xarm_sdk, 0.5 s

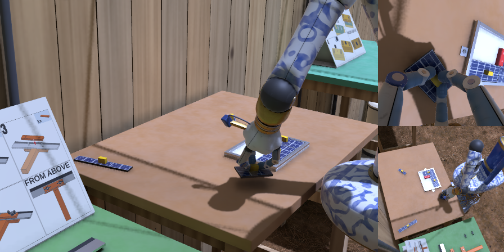R 379 152 58, 39 -34 -86, -24 -94 26, 11, tips 0 -18 146, 3 2 144, -16 11 146. Camera -203 1169 592, 57 -74 -36, -79 -62 2
arm.set_servo_cartesian([379.1, 151.7, 58.0, 162.9, -26.5, -6.4])
arm.set_gripper_position(67)
arm.move_thumb(0.0, -18.0, 146.0)
arm.move_index(2.8, 1.5, 144.1)
arm.move_middle(-16.3, 11.0, 146.5)

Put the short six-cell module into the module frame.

arm.set_servo_cartesian([391.0, 127.9, 67.7, 162.8, -25.9, -1.1])
arm.set_gripper_position(0)
arm.move_thumb(0.0, -9.8, 142.4)
arm.move_index(-1.3, -0.1, 141.8)
arm.move_middle(-8.1, 1.6, 141.8)
